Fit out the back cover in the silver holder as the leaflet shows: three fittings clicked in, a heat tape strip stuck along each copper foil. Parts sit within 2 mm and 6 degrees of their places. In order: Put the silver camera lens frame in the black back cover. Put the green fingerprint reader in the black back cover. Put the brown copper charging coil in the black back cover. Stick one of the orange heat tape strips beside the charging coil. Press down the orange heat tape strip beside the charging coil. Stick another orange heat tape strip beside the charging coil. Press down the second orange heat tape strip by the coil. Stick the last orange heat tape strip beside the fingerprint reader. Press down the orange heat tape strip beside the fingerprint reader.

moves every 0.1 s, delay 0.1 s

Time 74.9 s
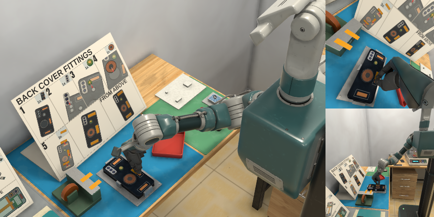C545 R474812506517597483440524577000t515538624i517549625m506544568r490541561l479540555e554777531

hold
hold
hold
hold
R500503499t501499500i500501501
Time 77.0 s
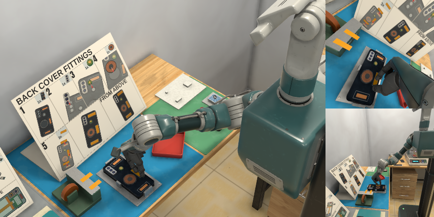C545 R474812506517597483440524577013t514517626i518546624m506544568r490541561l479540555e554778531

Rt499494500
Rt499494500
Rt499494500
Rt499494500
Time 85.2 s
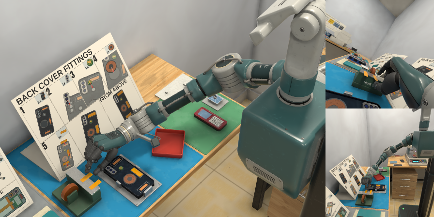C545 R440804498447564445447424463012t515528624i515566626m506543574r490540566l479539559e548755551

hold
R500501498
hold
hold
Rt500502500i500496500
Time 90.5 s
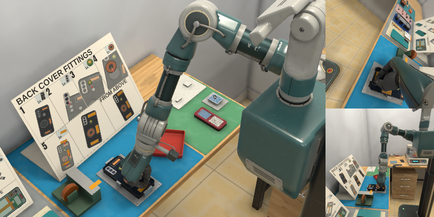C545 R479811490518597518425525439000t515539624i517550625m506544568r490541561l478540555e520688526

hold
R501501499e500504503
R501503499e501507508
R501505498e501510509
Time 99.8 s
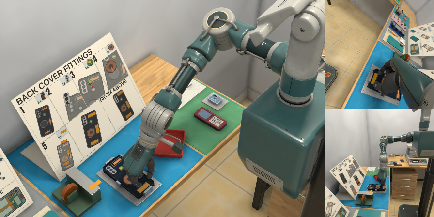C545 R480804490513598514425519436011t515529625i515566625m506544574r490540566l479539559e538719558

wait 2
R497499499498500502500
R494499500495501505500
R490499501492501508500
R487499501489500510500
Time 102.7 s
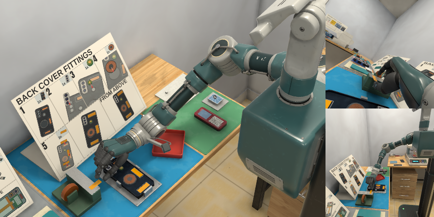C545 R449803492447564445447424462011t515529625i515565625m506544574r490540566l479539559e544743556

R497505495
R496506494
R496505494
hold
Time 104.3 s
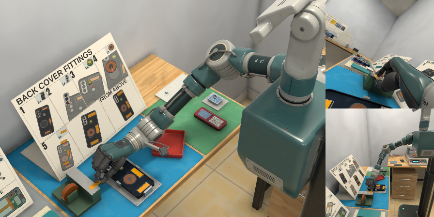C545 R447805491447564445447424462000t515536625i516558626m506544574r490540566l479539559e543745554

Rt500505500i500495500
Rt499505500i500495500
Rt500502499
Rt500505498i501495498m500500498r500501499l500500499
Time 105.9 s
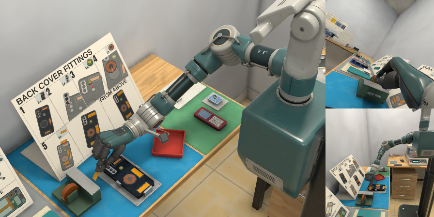C545 R449794496452572450442431457000t515542624i516553626m507544568r490541561l478540555e545732561

R510497527513499488500
R510500528513499487500e496460503
R510505527513499487500e495465499
R508513522512500488500e492476495
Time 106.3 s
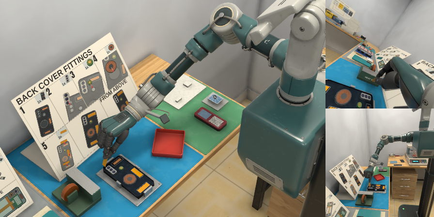C545 R453795509467588465431452445000t515542624i516553626m507544568r490541561l478540555e544715563

R505524514511500490500e487492491
R502527507511499490500e483496486
R501521501512499489500e477487479
R500511499513500488500e473474472
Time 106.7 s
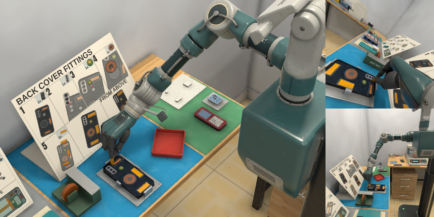C545 R455805514481596480426473439000t515542624i516553626m507544568r490541561l478540555e538710558

R501506498514500487500e470470465
R501503499514500488500e475475467
R501503499513500488500e482486474
R501503499512500488500e486492478
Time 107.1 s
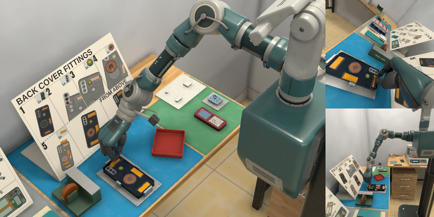C545 R456807514497600497424496436000t515542624i516553626m507544568r490541561l478540555e529701547

R501504499513500488500e486497479
R500503499513500489500e488500481
R500503499511501491500e490501483
R501503500508501492500e492503486
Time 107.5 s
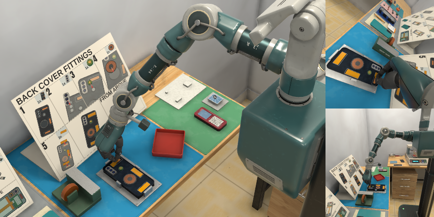C545 R456809515515598516425522438000t515542624i516553626m507544568r490541561l478540555e523699537

R501503501506500494500e494505490
R502503500504500496500
hold
R501500499501500500500
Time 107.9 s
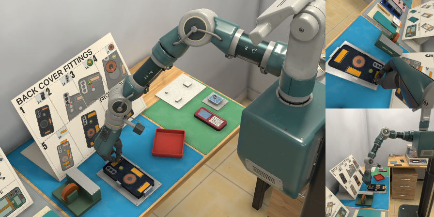C545 R457810515521595522426530440000t515542624i516553626m507544568r490541561l478540555e521700533

hold
hold
hold
R501499500500499500500e502506507
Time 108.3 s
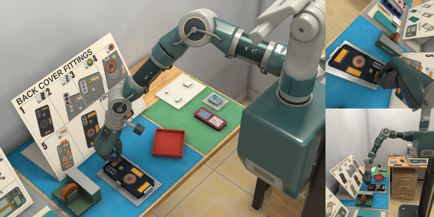C545 R457810515521595523426531440000t515542624i516553626m507544568r490541561l478540555e521699533

R500499500500498500500e503508509
R500499501500498500500e502505505
Re501503502
R501501499
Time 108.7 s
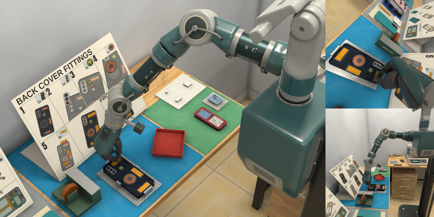C545 R457810516521595523428531438000t515542624i516553626m507544568r490541561l478540555e521701535

R501503498
R500504498e501508503
R499504497e500512504
R500504498
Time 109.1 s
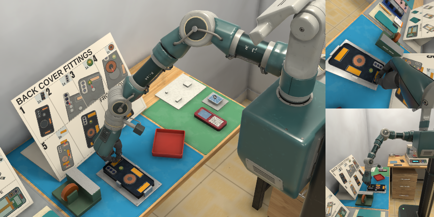C545 R456811516520595523428531438000t515541625i517552626m507544568r490541561l478540555e521702535

hold
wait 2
R501503499
hold
Ri500498499
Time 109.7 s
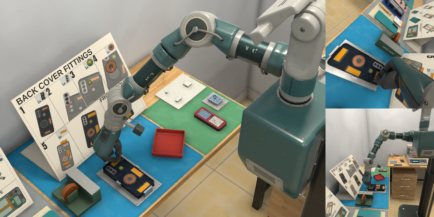C545 R456811515520595523428530438000t515540625i517551625m507544568r490541561l478540555e522703536

hold
Rt501499500i500501500
Rt501497500
Rt501495501
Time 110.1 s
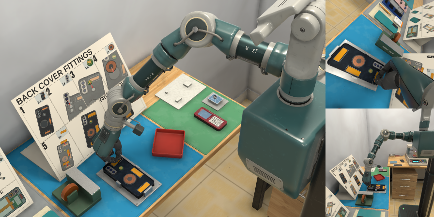C545 R456811515520595523428530438000t515538625i517550625m507544568r490541561l478540555e522704536

Rt500495501
Rt500495501i500501500
Rt500495501
Rt500495501
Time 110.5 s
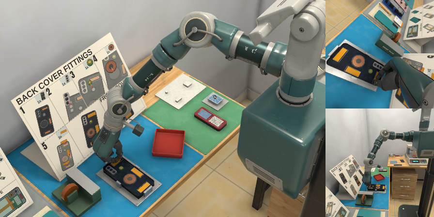C545 R456811515520595523428530438000t516532626i517549624m507544568r490541561l478540555e522704536

Rt500495500
Rt500495500
hold
hold
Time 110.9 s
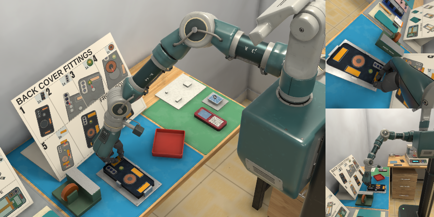C545 R456811515520595523428530438004t515527626i517549624m507544568r490541561l478540555e522704536

Rt500495500
Rt500495500
Rt500495500
Rt500500499i500501500
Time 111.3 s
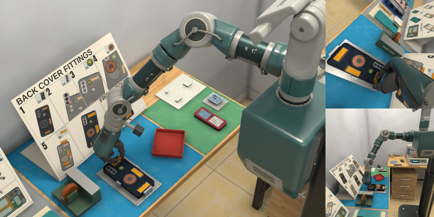C545 R456811515520595523428531438009t515522626i517549624m507544568r490541561l478540555e522704536

Rt500499499
Rt499495500
hold
Rt498494500
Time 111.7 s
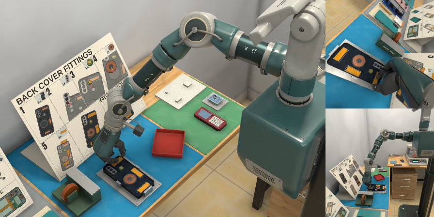C545 R456812515521595523428531438013t515518626i517549623m507544568r490541561l478540555e522704536

Rt499494500
Rt499494500
Rt499494500
Rt499494500
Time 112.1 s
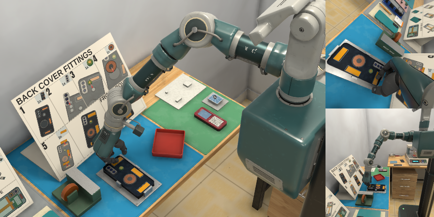C545 R456812515521595523428531438020t513512626i517549623m507544568r490541561l478540555e522704536

Rt499494500
Rt499494499
Rt499494499
Rt499494499
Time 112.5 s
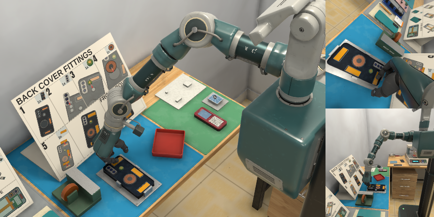C545 R456812515521595523428531438027t512504626i517549623m507544568r490541561l478540555e522704536

Rt503494499i498514502m500500506r500499505l501499504
R501495499t503502499i497516502
R501491499t503507499
R503491502501501499500t501510499i499509501e504497506
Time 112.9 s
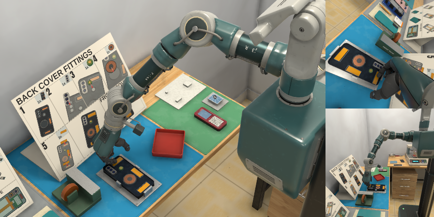C545 R457810515521595523428531438034t515504625i515563625m507544574r491540566l479539559e522702536

R506492505t501512500
R509495507502501499500t500514500
R510497507503501498500t500515500e503496504
R509498507503501497500t500513500e504500506
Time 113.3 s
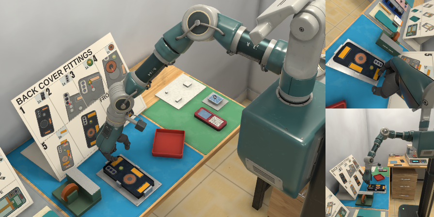C545 R460808518523594525428534440020t515520624i515565625m507544574r490540566l479539559e524699539

R508499507502501498500t500504499i500494499e504500506
R506501505t501516496i503481494m500500497r500501498l500500498e502503505
R504503502501500499500t500503500i500501500m499500500r499500500l500500501e502505504
R502503500t501509499i501496499m500500499r500500499l500500499e501507503
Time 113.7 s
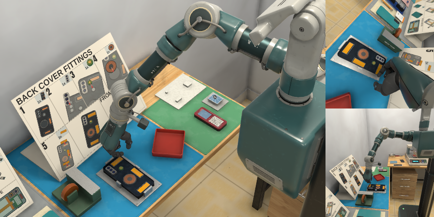C545 R462808521526593527428537441001t516533622i517553622m506544573r490540565l479539558e525700541

Rt499495502i498512503m500500502r500500501l500500501
Rr500500501
hold
hold
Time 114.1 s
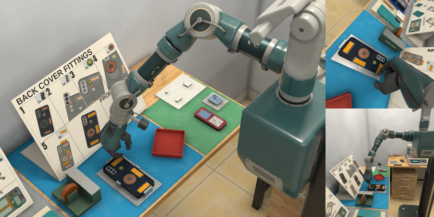C545 R462808521526593527428537441010t515529624i516564625m506544574r490540566l479539559e525700541

hold
R501503499
R501507498e500511503
R499506496498500502500e503512507
R496503495497500504500e505511509
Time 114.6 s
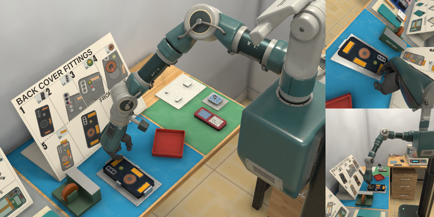C545 R462810520525593526428536441010t515528624i516563625m506544574r490540566l479539559e525703542

R495502493495500505500i499503501e506513511
R494502492494500505500i499505501e507513511
R494502491494500506500i499506502e505515510
R494501491494500506500i499507502e506514510
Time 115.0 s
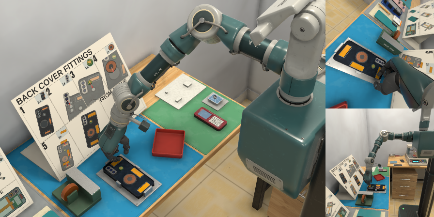C545 R459811518518597519425526439009t515528624i516561624m506544574r490540566l479539559e528707546

R495495492495500504500i498508502e507508509
R496489494497500503500i498508502e505500506
R497483496i499503500e503492503
R499482498i500498499e502491502
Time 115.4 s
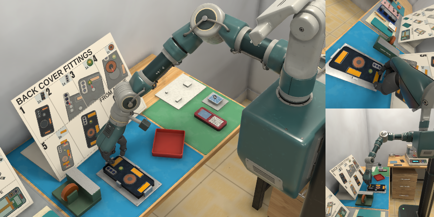C545 R457807515513598514424519438013t515528624i514569626m506544575r490540566l479539559e530707549

R500489499
R501496499
Ri500499500
hold
R500498499t500497500i500503500
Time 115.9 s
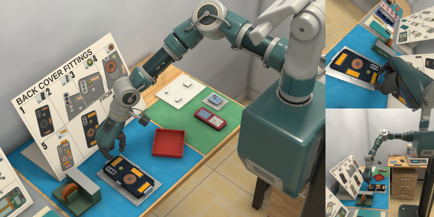C545 R457804515513598514424519438012t515528624i515566625m506544575r490540566l479539559e530705549

R500491499t500491500i500509500
R501482499t500486500i500514500
R502474500t500483500i500517500
R503469502t500482500i500517500
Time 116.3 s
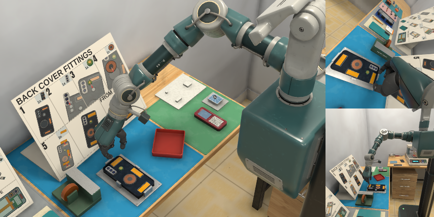C545 R457799515513598514424519438028t515518624i515576626m506544574r490540566l479539559e532700550

R505468505t500482500i500518500
R508469507t500482499i500517499
R511471509t500484498i500515498
R513473512
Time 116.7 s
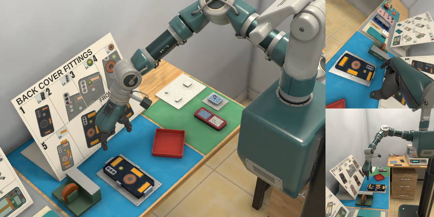C545 R460785518513598514424519438062t514495624i515599625m506544574r490540566l479539559e538690553

R514474514t501495499
R514476514
R512480511
R509485508
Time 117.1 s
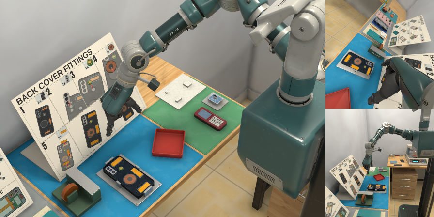C545 R466774524512598514424518438072t515488623i515606624m506544574r490540566l479539559e546684558

R505491503
hold
hold
hold
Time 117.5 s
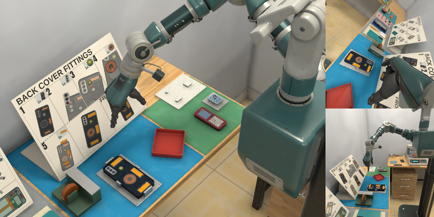C545 R467771526513598514424519438072t515488623i515606624m506544574r490540566l479539559e548683559

hold
hold
hold
hold
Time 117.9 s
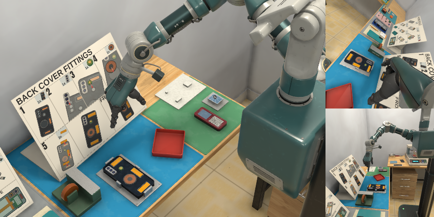C545 R467771526513598514424519438072t515488623i515606624m506544574r490540566l479539559e548683559

hold
hold
hold
hold
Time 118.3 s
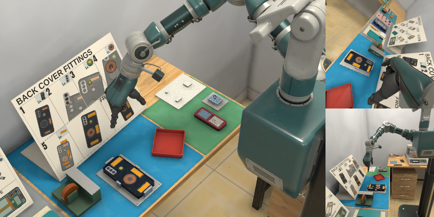C545 R467771526513598514424519438072t515488623i515606624m506544574r490540566l479539559e548683559

done
